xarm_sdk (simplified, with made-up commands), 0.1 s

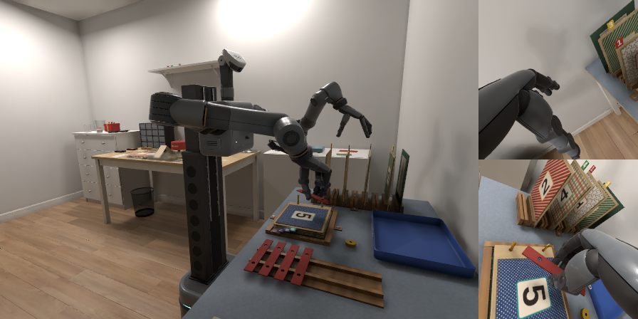R 517 -311 93, 0 0 -100, 61 79 0, 15, tips 17 32 123, 25 64 124, 6 64 124, -13 42 57. L 598 154 233, 0 0 -100, -100 0 0, 96, tips 17 13 122, 29 -106 123, 6 -107 125, -18 -107 121. Base. Camera 655 -1051 348, -46 87 -19, 89 46 -3
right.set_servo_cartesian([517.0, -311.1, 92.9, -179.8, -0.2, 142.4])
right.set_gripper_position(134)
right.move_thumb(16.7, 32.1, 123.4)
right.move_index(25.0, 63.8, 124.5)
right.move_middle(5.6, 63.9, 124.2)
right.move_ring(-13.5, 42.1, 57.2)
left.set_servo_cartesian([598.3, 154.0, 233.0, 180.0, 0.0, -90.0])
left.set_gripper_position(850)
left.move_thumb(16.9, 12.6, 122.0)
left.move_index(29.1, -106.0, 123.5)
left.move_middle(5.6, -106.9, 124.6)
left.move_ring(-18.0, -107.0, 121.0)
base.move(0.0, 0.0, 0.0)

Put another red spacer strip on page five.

right.set_servo_cartesian([507.7, -278.5, 93.7, -180.2, -0.5, 151.9])
right.set_gripper_position(2)
right.move_thumb(17.8, 44.3, 120.0)
right.move_index(24.5, 57.4, 122.7)
right.move_middle(5.6, 58.3, 122.2)
right.move_ring(-13.2, 41.3, 57.6)
left.set_servo_cartesian([598.4, 154.1, 232.9, 180.0, 0.0, -90.0])
